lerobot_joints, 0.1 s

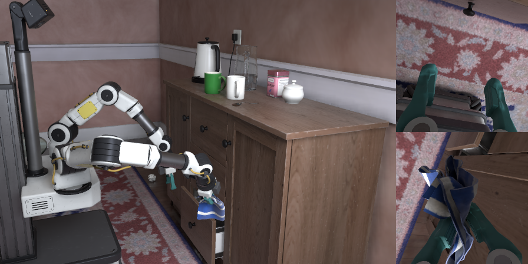R joints 76 68 70 91 -43 49 40, 525 -345 493, 36 35 -87, 61 61 50, 3. L joints -25 44 -2 97 -3 32 27, 488 3 418, 14 0 -99, 0 -100 0, 56. Torso joints 200. Camera -12 -1481 1109, 38 88 -28, 92 -39 1
{"right_j1.pos": 76.3, "right_j2.pos": 68.0, "right_j3.pos": 70.4, "right_j4.pos": 91.0, "right_j5.pos": -43.4, "right_j6.pos": 49.3, "right_j7.pos": 40.2, "right_grip.pos": 4, "left_j1.pos": -25.4, "left_j2.pos": 43.6, "left_j3.pos": -2.2, "left_j4.pos": 97.0, "left_j5.pos": -3.3, "left_j6.pos": 32.0, "left_j7.pos": 26.7, "left_grip.pos": 78, "t1.pos": 200.0}

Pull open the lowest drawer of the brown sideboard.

{"right_j1.pos": 76.3, "right_j2.pos": 68.1, "right_j3.pos": 70.4, "right_j4.pos": 90.9, "right_j5.pos": -43.4, "right_j6.pos": 49.4, "right_j7.pos": 40.1, "right_grip.pos": 0, "left_j1.pos": -29.6, "left_j2.pos": 50.9, "left_j3.pos": -6.3, "left_j4.pos": 97.7, "left_j5.pos": -5.2, "left_j6.pos": 17.9, "left_j7.pos": 31.2, "left_grip.pos": 78, "t1.pos": 200.0}
